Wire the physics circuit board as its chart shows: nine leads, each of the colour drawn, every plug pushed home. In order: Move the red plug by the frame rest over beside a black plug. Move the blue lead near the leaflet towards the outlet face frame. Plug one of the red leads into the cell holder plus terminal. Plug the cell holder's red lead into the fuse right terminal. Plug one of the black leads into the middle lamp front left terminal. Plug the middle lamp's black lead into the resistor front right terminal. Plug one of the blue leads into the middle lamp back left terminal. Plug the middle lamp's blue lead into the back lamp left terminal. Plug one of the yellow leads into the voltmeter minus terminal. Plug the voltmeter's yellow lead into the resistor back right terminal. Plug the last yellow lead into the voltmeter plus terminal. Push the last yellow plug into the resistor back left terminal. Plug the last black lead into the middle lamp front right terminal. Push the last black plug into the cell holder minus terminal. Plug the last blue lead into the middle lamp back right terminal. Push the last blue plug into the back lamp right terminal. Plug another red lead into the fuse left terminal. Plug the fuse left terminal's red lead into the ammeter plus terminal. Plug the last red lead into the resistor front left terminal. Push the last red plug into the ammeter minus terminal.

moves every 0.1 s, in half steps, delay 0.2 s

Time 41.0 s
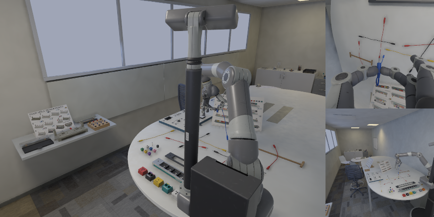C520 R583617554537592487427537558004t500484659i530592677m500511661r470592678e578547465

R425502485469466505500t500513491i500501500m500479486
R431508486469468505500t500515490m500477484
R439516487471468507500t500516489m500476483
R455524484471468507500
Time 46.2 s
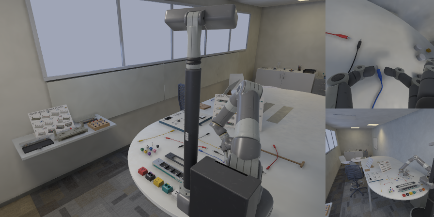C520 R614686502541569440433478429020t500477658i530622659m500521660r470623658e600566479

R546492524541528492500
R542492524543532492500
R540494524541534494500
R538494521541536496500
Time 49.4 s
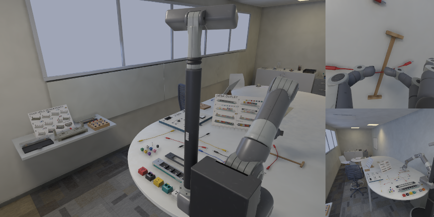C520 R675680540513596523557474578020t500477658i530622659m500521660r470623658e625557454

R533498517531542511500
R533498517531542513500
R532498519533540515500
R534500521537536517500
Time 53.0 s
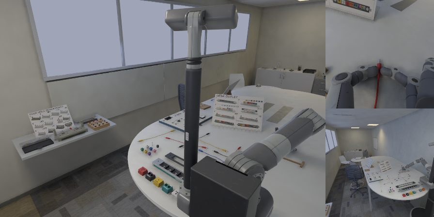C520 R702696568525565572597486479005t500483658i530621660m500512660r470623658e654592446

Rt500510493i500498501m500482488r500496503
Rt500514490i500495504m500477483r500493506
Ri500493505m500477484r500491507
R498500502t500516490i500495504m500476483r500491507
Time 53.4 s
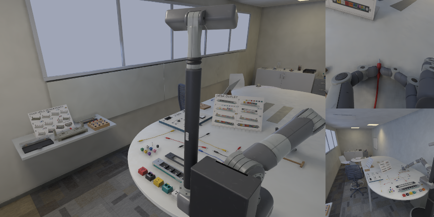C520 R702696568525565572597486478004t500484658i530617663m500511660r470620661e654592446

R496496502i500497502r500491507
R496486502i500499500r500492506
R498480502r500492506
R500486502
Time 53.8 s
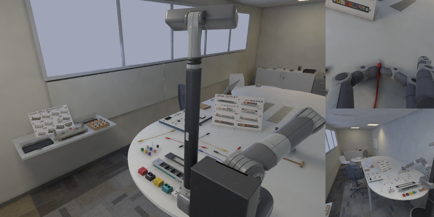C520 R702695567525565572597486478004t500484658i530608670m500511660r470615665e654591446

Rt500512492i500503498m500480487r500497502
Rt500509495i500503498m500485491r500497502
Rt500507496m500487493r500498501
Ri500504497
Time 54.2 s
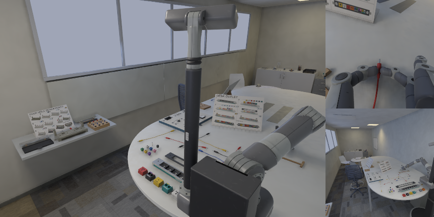C520 R702693568525565572597487479004t500484658i530603673m500511660r470608670e653589445

Rr500501499
Rr500499501
Ri500506496r500497502
R500498500
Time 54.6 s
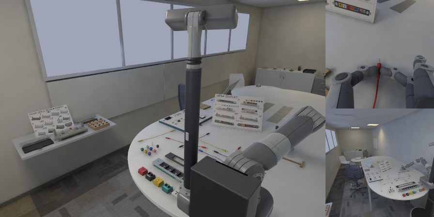C520 R702693568525565572597487479004t500484658i530601674m500511661r470606671e653589445

R500492498r500501499
R498486498
R496476496498498502500r500501499
R494466495496498504500r500498501
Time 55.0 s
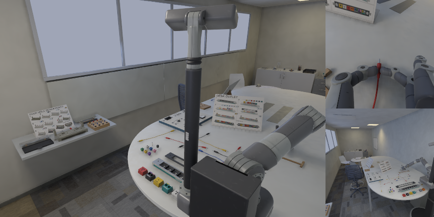C520 R702692568525565572597487479004t500484658i530602674m500511661r470604672e653589445

R493454493494496503500t500508495m500486492r500496502
R487446489491494505500m500488493r500496502
R485434485487494507500t500509495m500485491r500497502
R484426480485492509500t500511494m500483489r500496502e457438504
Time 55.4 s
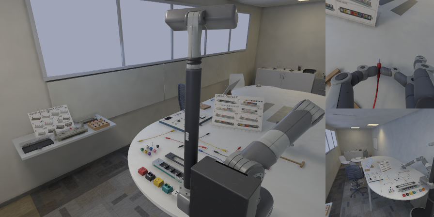C520 R700684566521568570598489481004t500484658i530602674m500511661r470603673e650582445

R478414480483490509500t500512493m500481488e454438500
R476406476479490508500t500514492m500479486r500499500e447438505
R470396473475488510500t500515491m500477484r500499500e445440509
R467392469471486509500t500515490m500475483r500498500e447450509
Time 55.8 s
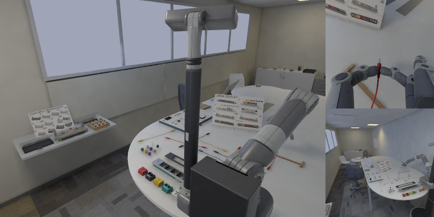C520 R696667562513576563599493489004t500484658i530602674m500511661r470599675e641568445

R465390469471486507500r500497501e451458508
R465390467471486505500r500497501e457466506
R463390465476486504500e462470501
R461392464480486502500
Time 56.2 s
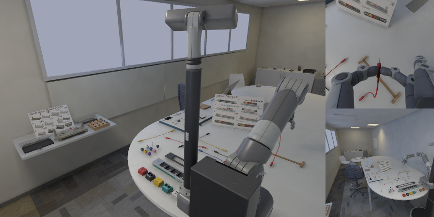C520 R688643554503588548600497499004t500484659i530602674m500511661r470597675e629556446

R461392462486486503500
R461394460494486501500
R464400455504486502500
R464408449512486503500
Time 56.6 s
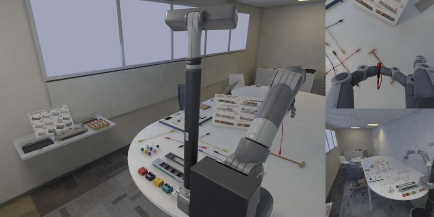C520 R679619546498593537600499509004t500484659i530602674m500511661r470595676e621548444

R465420443520488504500
R467430441528488504500
R469442437536488507500
R472454433539488510500
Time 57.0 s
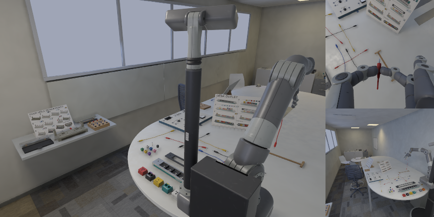C520 R672602536494589545598498517004t500484659i530602674m500511661r470595676e611537430

R472468429545490510500
R474478427549490512500
R478490426551490513500
R482498426553492513500
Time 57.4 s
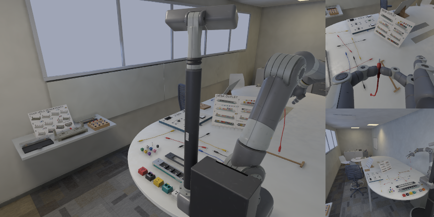C520 R664590520484568572597496525004t500484659i530602674m500511661r470595676e598529414

R483504424555494513500
R483506422553494513500
R482506426549494512500
R484506430543494512500
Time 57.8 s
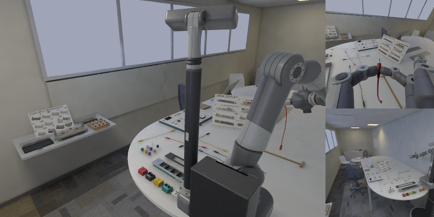C520 R659589504476532591596493528004t500484659i530602674m500511661r470595676e592527407

R486504436537496511500
R487504443533496509500
R486504451527496508500
R490504457522496506500
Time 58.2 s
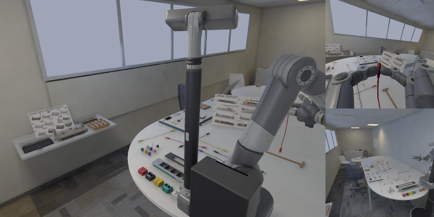C520 R655589489472501596596491528004t500484659i530602674m500511661r470595676e597528403

R491504463516496505500
R493504469512498503500
R494502477
R495500484
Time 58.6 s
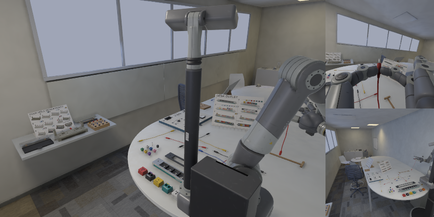C520 R653589480471486595596491528004t500484659i530602674m500511661r470595676e603530399

Rt500512492m500480486r500498501
Rt500509494i500503498m500485490r500495502
R500500500500498502500t500507495i500504498m500487492r500497501
Ri500505497r500499500
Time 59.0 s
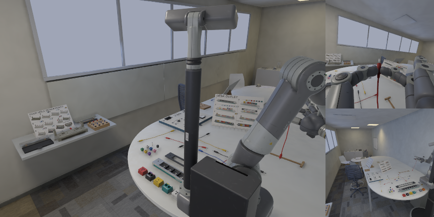C520 R652589477471484594596490528004t500484659i530602674m500511661r470595676e603530397

hold
hold
Rr500502500
hold
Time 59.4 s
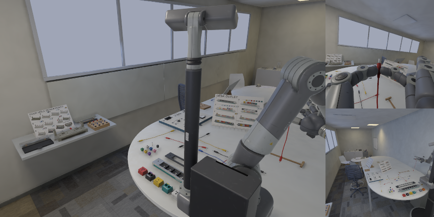C520 R652589477471484594596491528004t500484658i530607671m500511661r470592677e604530397

hold
hold
hold
hold
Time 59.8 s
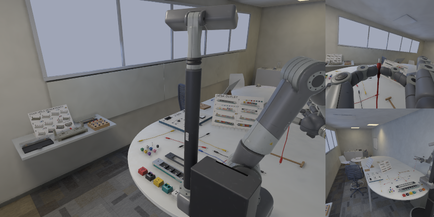C520 R652589477471484594596491528004t500484658i530607671m500511661r470595677e604530397

hold
hold
hold
hold
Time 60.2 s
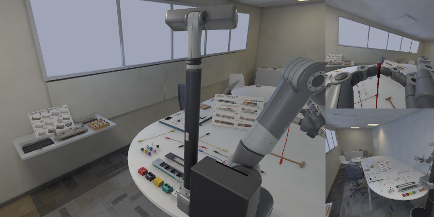C520 R652589477471484594596491528004t500484658i530607671m500511661r470594677e604530397

hold
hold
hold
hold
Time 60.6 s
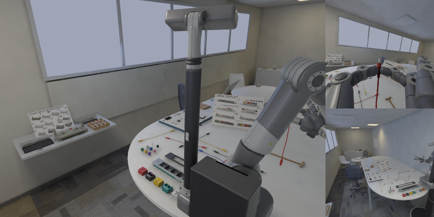C520 R652589477471484594596491528004t500484658i530607671m500511661r470594677e604530397

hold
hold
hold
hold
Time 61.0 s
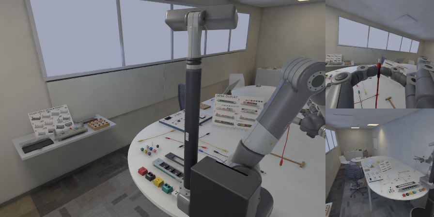C520 R652589477471484594596491528004t500484658i530607671m500511661r470594677e604530397

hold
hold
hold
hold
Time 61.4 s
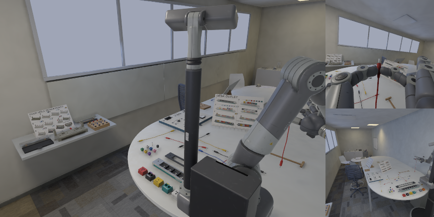C520 R652589477471484594596491528004t500484658i530607671m500511661r470594677e604530397

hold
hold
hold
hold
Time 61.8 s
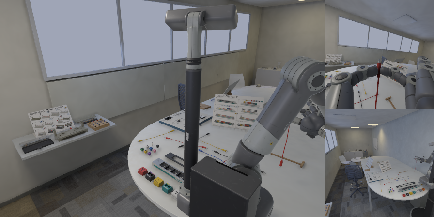C520 R652589477471484594596491528004t500484658i530607671m500511661r470594677e604530397

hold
B493500498
B479500495
B464500491
B453501488
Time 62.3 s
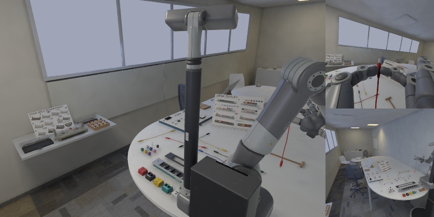C520 R652589476471484594596492528004t500484658i530607671m500511661r470594677e603530396

B447501486
B447501488
B452500489
B462500491
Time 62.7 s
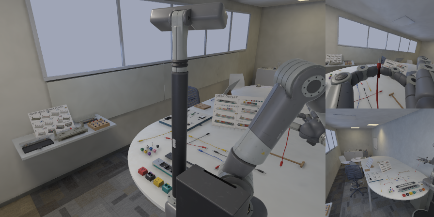C520 R640589459474484595596491525004t500484658i530607671m500511661r470594677e589530381

B475500493
hold
R505504507500500500500 B499500503
B501500508
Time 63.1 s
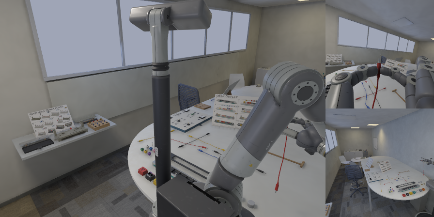C520 R629589444477484596597491522004t500484658i530607671m500511661r470594677e576530369

B500500514
B500500519
B500500524
B500500528
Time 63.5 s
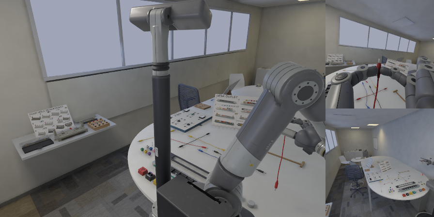C520 R628589447475484595597491524004t500484658i530607671m500511661r470594677e576530369

R500500502 B500500533
B500500538
B500500543
B500500547
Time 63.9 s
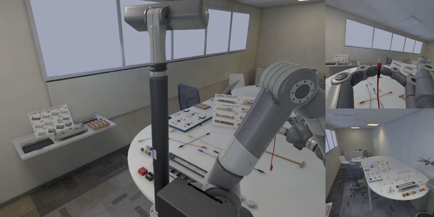C520 R621589455467484593594491532004t500484658i530607671m500511661r470594677e576530373

B501500551
R498498500 B500500555
B500500559
R498500500 B500500563
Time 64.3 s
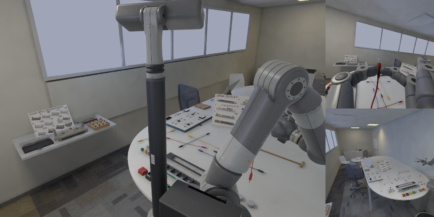C520 R607589467454484587589491545004t500484658i530607671m500511661r470594677e575530379

B500500566
B500500569
B500500572
B500500575
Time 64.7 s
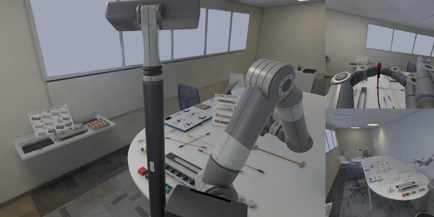C520 R586589479438484577578491562004t500484658i530607671m500511661r470594677e572530387

B500500577
B500500579
B500500580
B500500581
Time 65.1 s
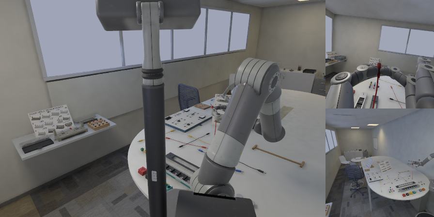C520 R563589488424484562564491576004t500484658i530607671m500511661r470594677e566530396

B500500583
B500500584
R498500500 B500500584
B500500583
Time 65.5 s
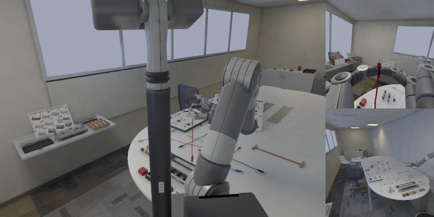C520 R528589491409484538540491591004t500484658i530607671m500511661r470594677e558530403

B500500583
B500500583
B500500583
B500500581
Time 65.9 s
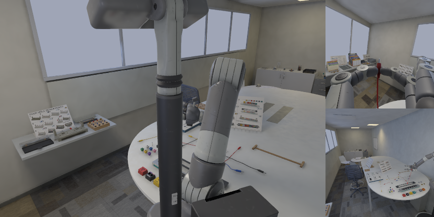C520 R496589486402484514515491598004t500484658i530607671m500511661r470594677e548530408

B500500579
B500500577
B500500575
B500500573
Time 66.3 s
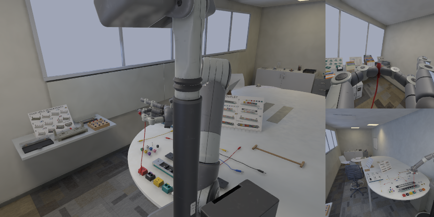C520 R467589472402484488490491599004t500484658i530607671m500511661r470594677e537530410

B500500570
R502498500 B500500567
B500500563
B500500560
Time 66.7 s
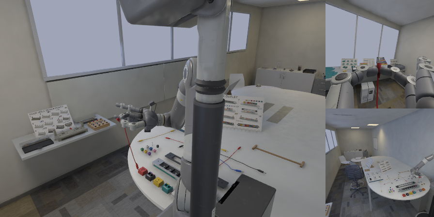C520 R445589455407484466468491594004t500484658i530607671m500511661r470594677e527530410

B500500556
B500500552
B500500548
B500500544
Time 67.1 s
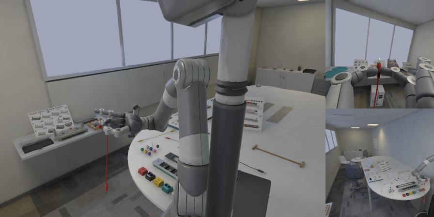C520 R430589437415484450450491586004t500484658i530607671m500511661r470594677e519530408

B500500539
R500500502t500507497m500487491 B500500534
B500500529
B500500524
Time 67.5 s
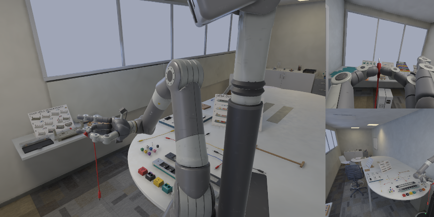C520 R422589422423484438439491579004t500484658i530607671m500511661r470594677e514530406

R502500500 B500500520
B500500515
R502500502 B500500509
hold
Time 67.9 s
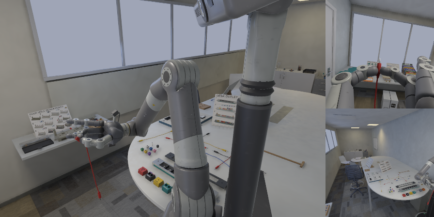C520 R418589413428484432433491574004t500483659i530607671m500510660r470594677e511530404

B506500498
B518500492
B531500484
Rt500508495i500501499m500487491 B543499478
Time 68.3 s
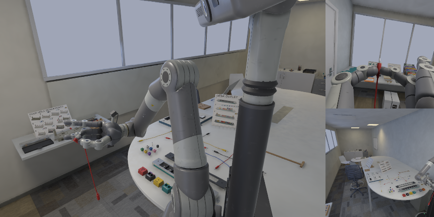C520 R417589412429484431432491573004t500483659i530607671m500510660r470594677e509530404

B552499474
Rm500488492 B557499473
Ri500498501 B558498472
Ri500496502 B555498473
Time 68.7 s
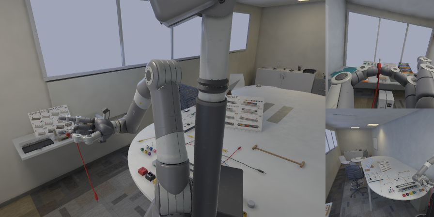C520 R403589425425484436437491577004t500483659i530607671m500510660r470594677e495530412

B548499478
Ri500496502 B538499483
Ri500496502 B526499487
Ri500495502 B512500495
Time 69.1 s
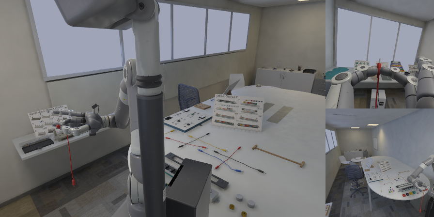C520 R384589444420484442443491582004t500483659i530604672m500510660r470594677e476530423

B503500500
Ri500496502m500487492 B501500500
Rt500509495i500496502 B502500499
Rt500508495 B503500498
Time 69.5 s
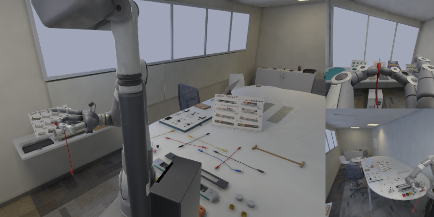C520 R380589449419484444445491583004t500483659i530599675m500510660r470594677e470530427

Rm500488492 B504500497
B505500497
B506500497
B507500496
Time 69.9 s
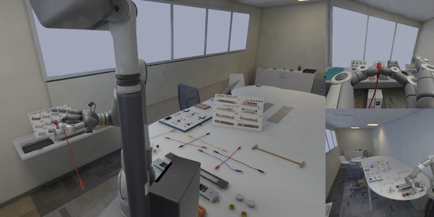C520 R379589451418484444445491583004t500483659i530595676m500510660r470594677e469530428

B507500496
B508500496
B509500496
R498500500 B510500495
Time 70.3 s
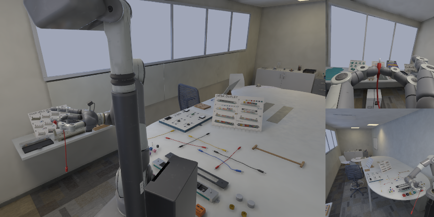C520 R377589453418484445446491584004t500483659i530595676m500510660r470594677e467530429

B510500495
B510500495
B510500495
B510500495
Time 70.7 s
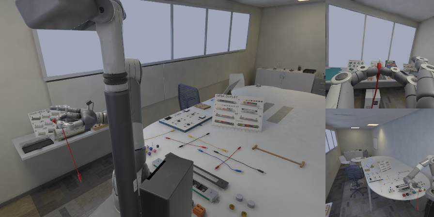C520 R375589456417484446447491584004t500483659i530595676m500510660r470594677e464530431

B510500495
B510500495
B510500495
B510500496
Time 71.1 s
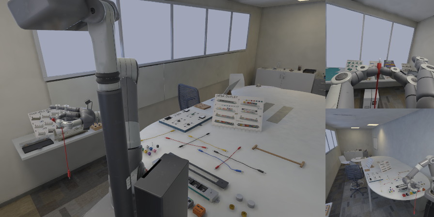C520 R371589460416484448449491585004t500483659i530595676m500510660r470594677e461530434

B510500496
B509500496
B508500496
B508500496
